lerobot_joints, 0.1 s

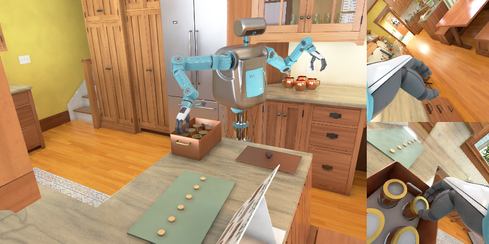R joints 85 123 -111 107 44 -52 84, 156 -702 131, -1 0 -100, 22 -98 -1, 34, tips 15 22 124, 24 71 125, 6 71 125. L joints -7 60 49 128 68 -103 20, 326 474 323, 0 0 -100, -99 -15 0, 44, tips 15 -18 124, 24 -76 125, 6 -76 126. Torso joints 458. Base. Camera 1279 -1594 735, -73 58 -36, 64 77 -5
{"right_j1.pos": 85.3, "right_j2.pos": 123.1, "right_j3.pos": -111.3, "right_j4.pos": 106.6, "right_j5.pos": 43.8, "right_j6.pos": -52.1, "right_j7.pos": 84.4, "right_grip.pos": 36, "right_thumb_x.pos": 15.2, "right_thumb_y.pos": 22.1, "right_thumb_z.pos": 124.2, "right_index_x.pos": 23.8, "right_index_y.pos": 71.5, "right_index_z.pos": 125.4, "right_middle_x.pos": 6.1, "right_middle_y.pos": 70.9, "right_middle_z.pos": 125.0, "left_j1.pos": -7.3, "left_j2.pos": 60.3, "left_j3.pos": 49.5, "left_j4.pos": 128.0, "left_j5.pos": 68.4, "left_j6.pos": -102.8, "left_j7.pos": 19.7, "left_grip.pos": 45, "left_thumb_x.pos": 15.2, "left_thumb_y.pos": -17.6, "left_thumb_z.pos": 124.2, "left_index_x.pos": 24.2, "left_index_y.pos": -76.3, "left_index_z.pos": 125.5, "left_middle_x.pos": 6.0, "left_middle_y.pos": -76.1, "left_middle_z.pos": 125.5, "t1.pos": 457.7, "forward.pos": 0.0, "left.pos": 0.0, "turn_left.pos": 0.0}

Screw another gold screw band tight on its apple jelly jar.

{"right_j1.pos": 75.7, "right_j2.pos": 124.9, "right_j3.pos": -109.8, "right_j4.pos": 102.3, "right_j5.pos": 55.1, "right_j6.pos": -27.4, "right_j7.pos": 58.2, "right_grip.pos": 36, "right_thumb_x.pos": 15.2, "right_thumb_y.pos": 21.8, "right_thumb_z.pos": 124.2, "right_index_x.pos": 23.8, "right_index_y.pos": 71.7, "right_index_z.pos": 125.3, "right_middle_x.pos": 6.0, "right_middle_y.pos": 70.5, "right_middle_z.pos": 125.3, "left_j1.pos": -7.3, "left_j2.pos": 60.3, "left_j3.pos": 49.3, "left_j4.pos": 127.9, "left_j5.pos": 68.4, "left_j6.pos": -102.7, "left_j7.pos": 19.7, "left_grip.pos": 46, "left_thumb_x.pos": 15.3, "left_thumb_y.pos": -17.3, "left_thumb_z.pos": 124.2, "left_index_x.pos": 24.2, "left_index_y.pos": -76.4, "left_index_z.pos": 125.4, "left_middle_x.pos": 5.9, "left_middle_y.pos": -76.1, "left_middle_z.pos": 125.5, "t1.pos": 457.8, "forward.pos": -0.1, "left.pos": -0.1, "turn_left.pos": 0.0}
